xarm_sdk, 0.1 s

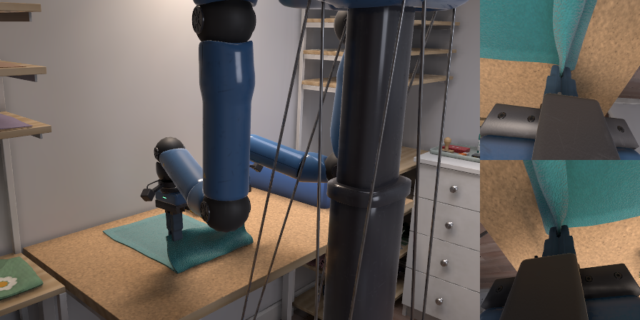R 362 -77 89, -7 0 -100, 100 2 -7, 4. L 360 138 89, -7 0 -100, -100 -1 7, 4. Base. Camera -632 842 615, 70 -66 -26, -68 -73 1
right.set_servo_cartesian([362.3, -77.4, 89.0, -175.7, 0.0, 90.9])
right.set_gripper_position(38)
left.set_servo_cartesian([359.8, 137.6, 88.7, 175.7, 0.1, -89.4])
left.set_gripper_position(40)
base.move(0.0, 0.0, 0.0)

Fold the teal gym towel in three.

right.set_servo_cartesian([380.0, -76.9, 77.7, -173.7, -0.2, 90.9])
right.set_gripper_position(0)
left.set_servo_cartesian([377.4, 139.2, 77.4, 174.2, -0.2, -89.4])
left.set_gripper_position(0)
